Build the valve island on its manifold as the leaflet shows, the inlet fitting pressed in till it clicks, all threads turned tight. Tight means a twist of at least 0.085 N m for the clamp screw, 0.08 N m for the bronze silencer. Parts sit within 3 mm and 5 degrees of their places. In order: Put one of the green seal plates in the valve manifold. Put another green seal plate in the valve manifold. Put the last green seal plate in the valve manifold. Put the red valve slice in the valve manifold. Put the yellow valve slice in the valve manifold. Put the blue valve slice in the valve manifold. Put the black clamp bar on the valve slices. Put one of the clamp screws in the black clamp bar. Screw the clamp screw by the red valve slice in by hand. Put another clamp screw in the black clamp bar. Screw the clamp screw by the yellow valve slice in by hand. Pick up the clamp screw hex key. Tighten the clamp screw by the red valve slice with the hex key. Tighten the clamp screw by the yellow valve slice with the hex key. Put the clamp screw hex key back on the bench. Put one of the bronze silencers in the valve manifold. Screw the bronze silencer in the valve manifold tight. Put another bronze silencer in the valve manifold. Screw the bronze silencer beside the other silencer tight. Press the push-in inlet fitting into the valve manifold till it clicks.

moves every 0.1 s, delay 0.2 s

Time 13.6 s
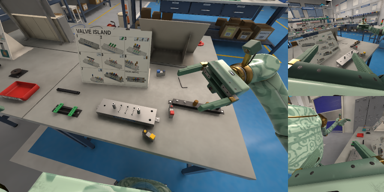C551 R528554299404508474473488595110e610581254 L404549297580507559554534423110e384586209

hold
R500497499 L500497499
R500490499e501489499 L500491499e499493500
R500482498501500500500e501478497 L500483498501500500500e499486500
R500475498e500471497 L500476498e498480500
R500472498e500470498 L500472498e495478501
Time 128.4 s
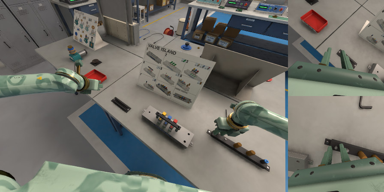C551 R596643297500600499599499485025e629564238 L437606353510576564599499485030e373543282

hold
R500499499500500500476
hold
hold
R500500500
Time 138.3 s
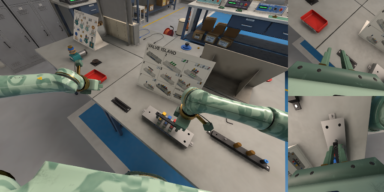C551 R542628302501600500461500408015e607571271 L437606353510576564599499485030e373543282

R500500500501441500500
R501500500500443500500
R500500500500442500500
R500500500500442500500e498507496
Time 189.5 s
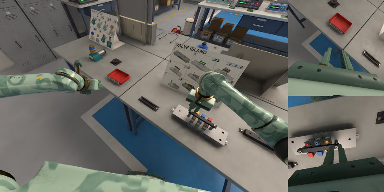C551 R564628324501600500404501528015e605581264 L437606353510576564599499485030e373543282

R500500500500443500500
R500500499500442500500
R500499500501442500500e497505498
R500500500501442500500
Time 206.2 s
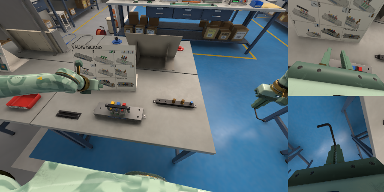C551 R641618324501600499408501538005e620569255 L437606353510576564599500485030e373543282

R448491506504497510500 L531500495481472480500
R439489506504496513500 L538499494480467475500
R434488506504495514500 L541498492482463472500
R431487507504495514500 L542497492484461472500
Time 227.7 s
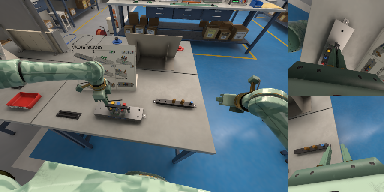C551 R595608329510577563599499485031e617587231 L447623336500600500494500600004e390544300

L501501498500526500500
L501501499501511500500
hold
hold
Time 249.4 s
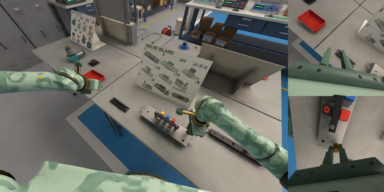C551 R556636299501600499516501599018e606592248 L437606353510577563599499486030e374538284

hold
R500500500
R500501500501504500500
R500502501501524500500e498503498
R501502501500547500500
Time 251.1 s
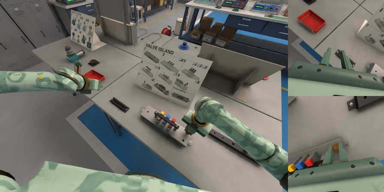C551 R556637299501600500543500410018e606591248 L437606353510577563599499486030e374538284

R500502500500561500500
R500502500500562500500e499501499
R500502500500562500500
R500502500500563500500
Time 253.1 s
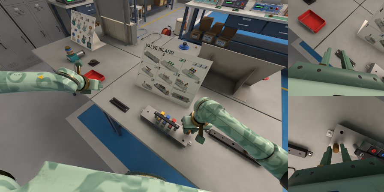C551 R556637299501600499404501473028e606591248 L437606353510577563599499486030e374538284

R500499500500438500500
R500499500500438500500e500501499
R500499500500438500500
R500499500500438500500
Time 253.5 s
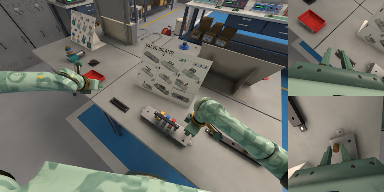C551 R556637299501600500451500413028e606591248 L437606353510577563599499486030e374537284

R500499500500439500500e499502498
R500500499500439500500
R500500499500439500500
R500500500500438500500e500501499
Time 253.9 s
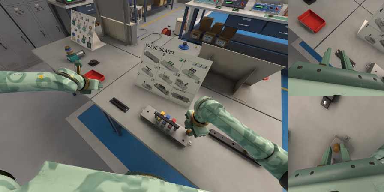C551 R556637299501600500536499407028e605592248 L437606353510577563599499486030e374538284

R500500500500439500500
R500500499500440500500e499502498
R500499500500439500500
R500499500500438501500
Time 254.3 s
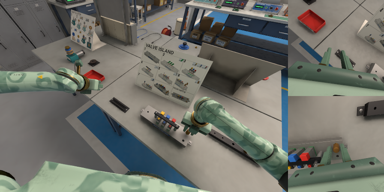C551 R556637299501600500598499479028e605592248 L437606353510577563599499486030e374537284

R500499500500438501500e499502498
R500500500500439500500
R500500499500439500500
R501500499500440500500
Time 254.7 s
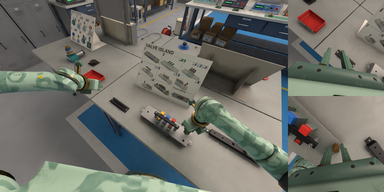C551 R556637299501600500584500554028e605593248 L437606353510577563599499486030e374538284

R500500500500447501500e499502498
R500500500500458501500
R500500500500476500500
R500499499501490500472
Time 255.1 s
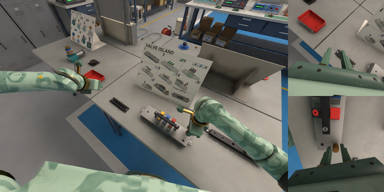C551 R556637299500600499524500597028e605593247 L437606353510577563599499486030e374537284

hold
hold
hold
hold
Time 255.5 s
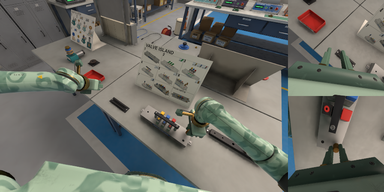C551 R556637299500600500516500599018e605593247 L437606353510577563599499486030e374537284

hold
R501500500500525500500
R501500500500550500500e499500501
R501500500500561499500
R501500500500561500500e499500501
R500500500500561500500
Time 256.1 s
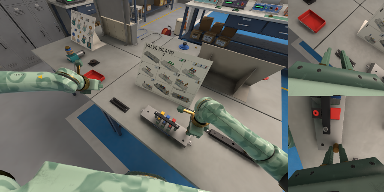C551 R556637299500600500557500582018e605592247 L437606353510577563599499486030e374538284

R500500500499561500500e499500501
R500500500499561500500
R500500500500562500500e499500500
R500500500500562500500
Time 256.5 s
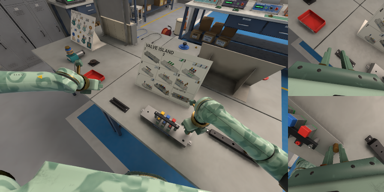C551 R556637299501600500600499497018e605592248 L437606353510577563599499486030e374537284

R500500500500561500500
R500500500500562500500e500500501
R500500500500561500500
R500500500500561500500e499501500
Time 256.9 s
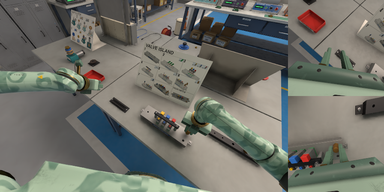C551 R556637299501600500569500428018e606592248 L437606353510577563599499486030e374538284

R500500500500562500500
R500500500500561500500
R500500500499561500500e499500501
R500500500500561500500
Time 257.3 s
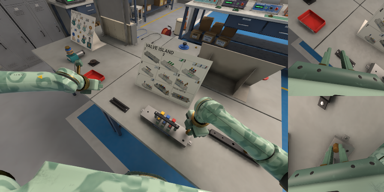C551 R556637299501600500477500403018e606591248 L437606353510577563599499486030e374538284

R500500501500562500500
R500500501500561500500e500500501
R500500501500559500500
R500500501500552500500
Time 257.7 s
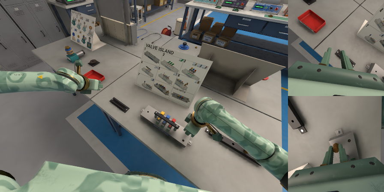C551 R556637299501600500415501447018e606591248 L437606353510577563599499486030e374538284

R500500501500542500500e499501499
R500500501500525500500
R500500501500509500510
hold
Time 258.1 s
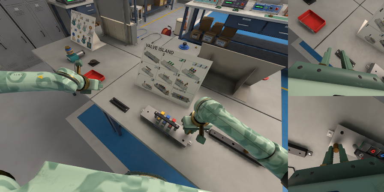C551 R556637299501600499401501513018e606591248 L437606353510577563599499486030e374538284

hold
hold
hold
hold
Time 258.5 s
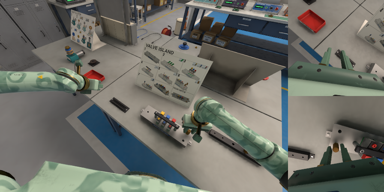C551 R556637299501600499401501516028e606591248 L437606353510577563599499486030e374538284

hold
R500500499500475500500
R500500499500451500500
R500499500501440500500e499501499
R500499500500439500500
R500500500500439500500
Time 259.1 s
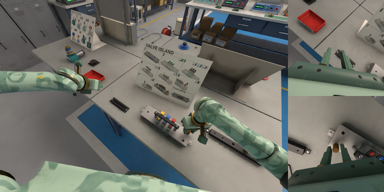C551 R556637299501600499404501472028e606591248 L437606353510577563599499486030e374538284

R501500500500438500500e499502499
R501500500500439500500
R500500499500438500500
R500499500500439500500e499501499
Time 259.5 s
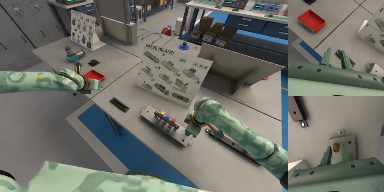C551 R556637299501600500461500408028e606592248 L437606353510577563599499486030e374538284

R500499500500439500500
R499500499500439500500
R500500500500439500500e500501498
R500500500500439501500
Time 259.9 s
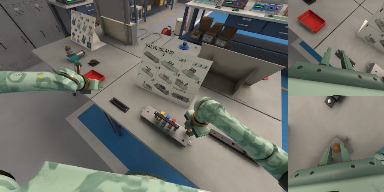C551 R556637299501600500547499412028e606592248 L437606353510577563599499486030e374538284

R500500499500439501500
R500499500501439500500e500502498
R500499500501439500500
R500500500500439500500
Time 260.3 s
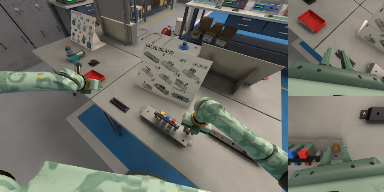C551 R556638299501600500598499480028e605592248 L437606353510577563599499486030e374538284

R500500500500439500500e499501499
R500499500500439500500
R500499499500440500500
R501500499500447500500e500501498
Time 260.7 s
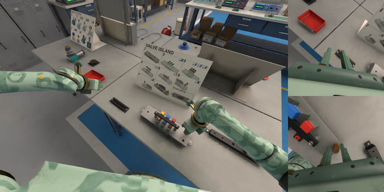C551 R556637299501600500570500571028e605592248 L437606353510577563599499486030e374538284

R500500500500458501500
R500500500500476501500
R500500499500491500472
R500500499
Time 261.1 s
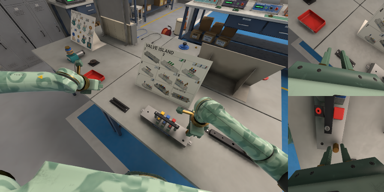C551 R556637299500600500519500598028e605593247 L437606353510577563599499486030e374538284

hold
hold
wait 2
R500499500500524500500
R500499500500549500500e500501500
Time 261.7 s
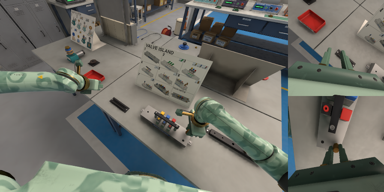C551 R556637299500600499516500599018e605593247 L437606353510577563599499486030e374538284

R500500500500561499500
R500500500500560499500e499500500
R500500500500561500500
R500500500500562500500e500500500
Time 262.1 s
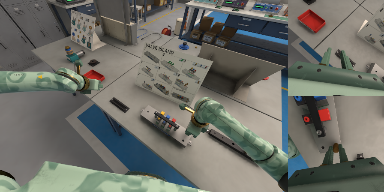C551 R556637299501600500574500568018e605592247 L437606353510577563599499486030e374537284

R500500500500561500500
R500500500500561500500e500501500
R500500500500561500500
R500500500500561500500e499500500
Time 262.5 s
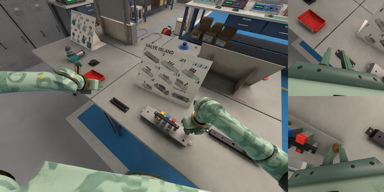C551 R556637299500600500599499485018e606592247 L437606353510577563599499486030e374538284

R500500500500561500500
R500500500500561500500e499500501
R500500500500562500500
R500500500500561500500e499501501
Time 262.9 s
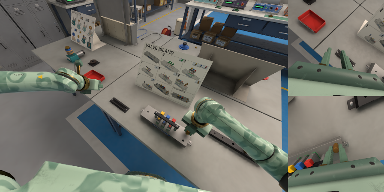C551 R556638299501600500552500414018e606592248 L437606353510577563599499486030e374538284

R500500500499561500500
R500500500499561500500e499500501
R500500500500561500500
R500500500500561500500
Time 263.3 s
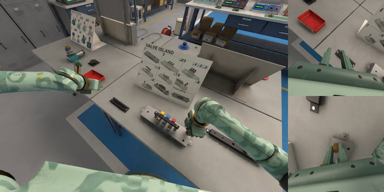C551 R556637299501600500456500410018e606592248 L437606353510577563599499486030e374537284

R500500500500561500500e499500501
R500500500500560500500
R500500501500553500500
R500500501500542500500e499501500
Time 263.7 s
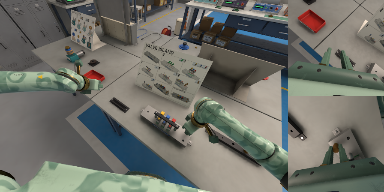C551 R556638299501600500406501466018e606592248 L437606353510577563599499486030e374537284

R500500501500525500500
R500500500500510500510
hold
R500500500
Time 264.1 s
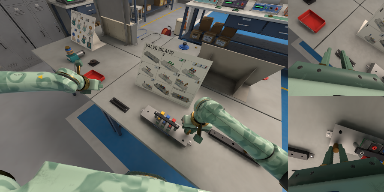C551 R556638299501600500401501516023e606592248 L437606353510577563599499486030e374538284

hold
hold
R500499500500475500500
R500499500500450500500
R500500499500439500500e499501499
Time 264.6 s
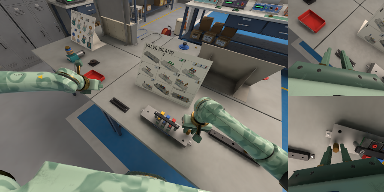C551 R556638299501600500401501514028e606592248 L437606353510577563599499486030e374538284

R500500499500439500500
R500500499500439500500
R500499500500439500500e499502499
R500500500500438500500
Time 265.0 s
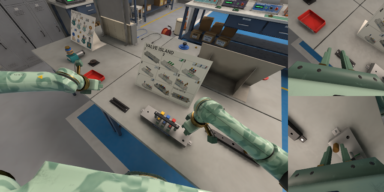C551 R556638299501600500425501434028e606591248 L437606353510577563599499486030e374538284

R500500500500439500500
R501499500500439500500e500500499
R500499500500439500500
R499500499500439500500
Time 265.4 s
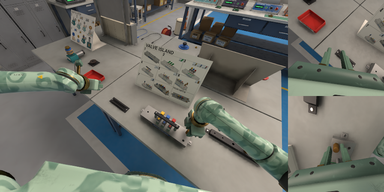C551 R556638299501600500504500400028e606592248 L437606353510577563599499486030e374537284

R500500500500439500500e500502499
R501500500500438500500
R500500499500439501500
R500499500500439501500e500500498
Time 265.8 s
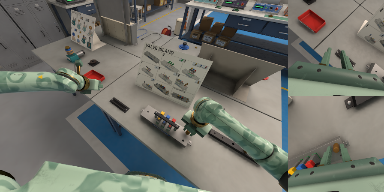C551 R556638299501600500580499440028e605592248 L437606353510577563599499486030e374538284

R500499500501439500500
R500500500501439500500
R500500499500438500500e499502499
R500499500500439500500
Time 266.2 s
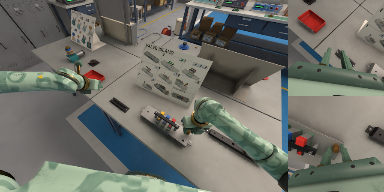C551 R556638299501600500597499524028e605592248 L437606353510577563599499486030e374538284

R500499500500441500500
R500500499500447500500
R500500499500458500500e499502498
R500500500500475500500
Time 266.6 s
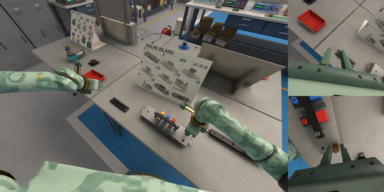C551 R556637299501600500545500589028e605592248 L437606353510577563599499486030e374537284

R500500500500491500472
hold
hold
hold
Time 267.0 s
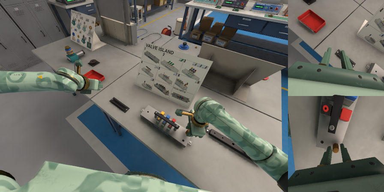C551 R556638299501600500516500599019e605593247 L437606353510577563599499486030e374537284

hold
hold
R501499500500525500500
R501499500500549500500
R501500500500560500500e500500499
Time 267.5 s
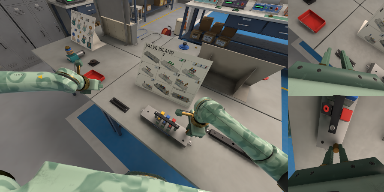C551 R556638299501600500528500596018e605593247 L437606353510577563599499486030e374537284

R500500500500561500500
R500500500500563500500e499501500
R500500500500562500500
R500500500500561500500e499501500
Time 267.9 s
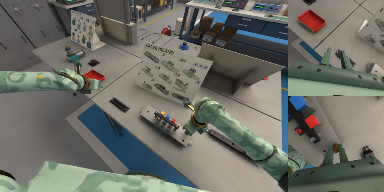C551 R556638299501600500596499529018e605592247 L437606353510577563599499486030e374537284

R500500500500561500500
R500500500500562500500
R500500500500562500500e499500500
R500500500500561500500
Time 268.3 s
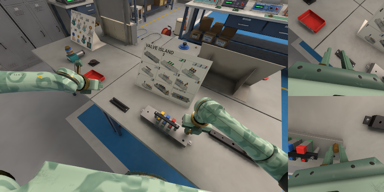C551 R556638299501600500589499454018e606592248 L437606353510577563599499486030e374537284

R500500500500561500500
R500500500500561500500e499500501
R500500500500561500500
R500500500500561500500e499501501
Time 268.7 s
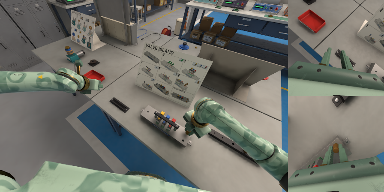C551 R556638299501600500521500402018e606592248 L437606353510577563599499486030e374538284

R500500500500562500500
R500500500500562500500e499501500
R500500501500562500500
R500500501500561500500
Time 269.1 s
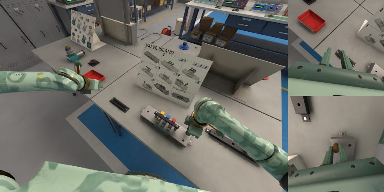C551 R556638299501600500429501429018e606592248 L437606353510577563599499486030e374538284

R500500501500560500500e499500500
R500500501500552500500
R500500501500546500500
R500500501500541500500
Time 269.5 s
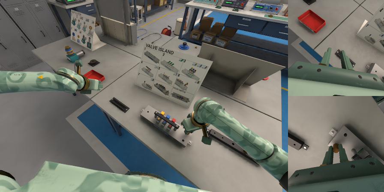C551 R556638299501600499400501501018e606592248 L437606353510577563599499486030e374538284

R500500501500541500500e500502499
R500500500500541500500
R500500499500541500500
R499500499500541500500e500500498
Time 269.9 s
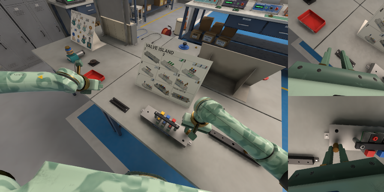C551 R556638299501600499413501550019e606592248 L437606353510577563599499486030e374538284

R499500500500538500500
R499500500501525500500
hold
hold
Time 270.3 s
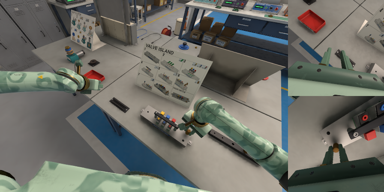C551 R556638299501600500447501585018e606592248 L437606353510577563599499486030e374538284

hold
R499500500500501501510
hold
R500500500500500500500
hold
